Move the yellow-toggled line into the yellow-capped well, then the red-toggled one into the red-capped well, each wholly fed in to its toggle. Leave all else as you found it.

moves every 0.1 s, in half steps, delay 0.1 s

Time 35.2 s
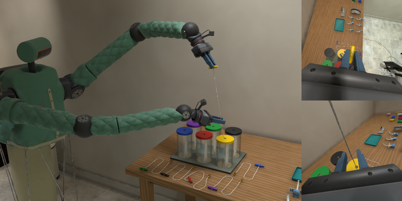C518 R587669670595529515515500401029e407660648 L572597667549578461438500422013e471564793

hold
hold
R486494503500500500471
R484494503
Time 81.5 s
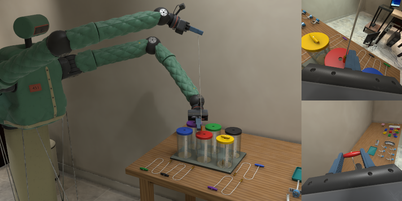C518 R559557689591540510511500401049e391556638 L556686684494544410400500507000e492589815

hold
R496498499 L500496500
R498498498 L502496498
R499500496 L503498493e511506459
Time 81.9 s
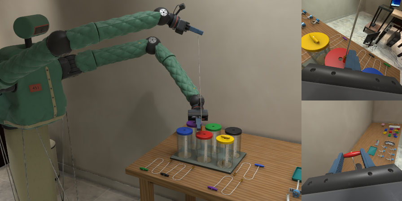C518 R559557689591540510511500401049e391556638 L557686684494544410400500506000e492589815

R503502493 L504500491e511500451
R504502491 L506500491e511502451
R505502493 L506500491e513502447
R501502496 L505500493e512508453
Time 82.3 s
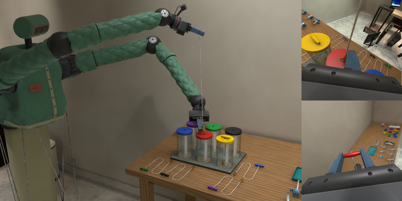C518 R561558687591541510511500401049e392558639 L558687682494544410400500507000e493586809

R500498498 L503500495e512508453
R498496498 L502498498
hold
R494496499
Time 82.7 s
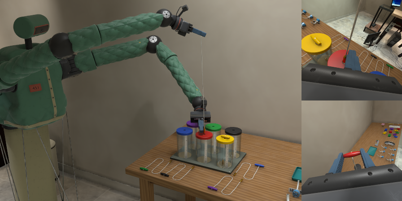C518 R563559687591541510511500401049e393558639 L560688681494544410400500507000e493585806

L496498501
hold
hold
hold
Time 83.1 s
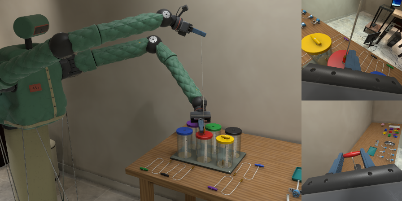C518 R562559687591540510511500401049e393558639 L559688681494544410400500507000e493585806

hold
hold
hold
hold
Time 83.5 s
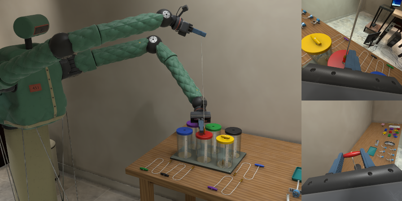C518 R562559687591540510511500401049e393558639 L559688681494544410400500507000e493585806

hold
hold
hold
hold
